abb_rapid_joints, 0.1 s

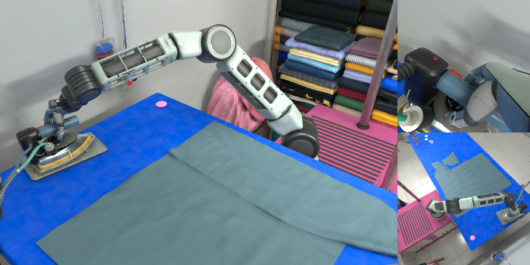R joints 60 38 43 71 -63 59 94, 895 -586 96, 30 -2 -95, -6 -100 0, 48, tips 13 9 104, 18 70 105, 3 70 105, -10 70 102, -24 72 91. Camera 1341 361 742, -63 -53 -56, -64 77 0
MoveAbsJ [59.5,38.5,43.2,70.9,-62.9,58.8,94.4], vmax, fine, tool0;
g_MoveTo 48.4;
Set_thumb [12.5,9.0,104.4];
Set_index [17.7,69.7,105.3];
Set_middle [3.5,70.3,104.8];
Set_ring [-10.2,70.1,101.9];
Set_little [-23.7,71.7,91.4];

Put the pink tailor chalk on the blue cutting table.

MoveAbsJ [59.5,38.2,43.2,71.0,-62.8,58.9,94.4], vmax, fine, tool0;
g_MoveTo 48.3;
Set_thumb [12.7,8.7,104.4];
Set_index [17.0,70.5,105.4];
Set_middle [3.5,71.0,104.7];
Set_ring [-10.2,70.2,101.9];
Set_little [-23.6,71.8,91.3];
